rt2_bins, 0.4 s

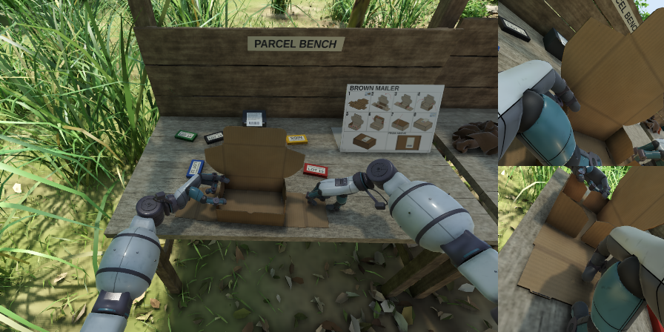R 641 -271 6, 5 19 -98, 23 95 19, 19, tips 23 30 134, 26 84 136, 9 55 93. L 658 94 80, -5 -98 -19, -100 5 -1, 49, tips 23 -10 153, 21 -105 155, 9 -54 93. Base. Head 0 46. Camera 112 -2 766, 70 0 -72, 0 -100 0

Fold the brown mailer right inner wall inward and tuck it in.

0 128 130 144 172 118 128 245 129 130 127 128 128 128 128 128 128 128 128 128 128 128 128 139 128 128 128 128 128 128 128 128 128 128 128 128 128 128
